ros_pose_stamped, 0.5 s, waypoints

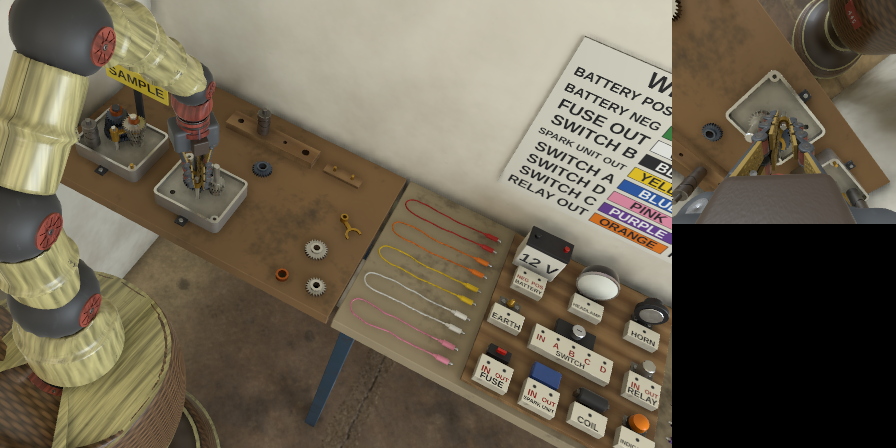R 462 78 105, 1 -1 -100, -83 55 -1, 15. Base. Camera -192 -467 1169, 56 18 -81, 50 -85 16
pose: {position: {x: 0.4617, y: 0.0776, z: 0.1049}, orientation: {x: -0.474, y: 0.880, z: -0.004, w: 0.001}}
gripper: {position: 0.0146}
base: {forward: 0.0000, left: 0.0000, turn_left: 0.000}

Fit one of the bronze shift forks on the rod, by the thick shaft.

pose: {position: {x: 0.4611, y: 0.0780, z: 0.1003}, orientation: {x: -0.474, y: 0.880, z: -0.005, w: 0.002}}
gripper: {position: 0.0000}
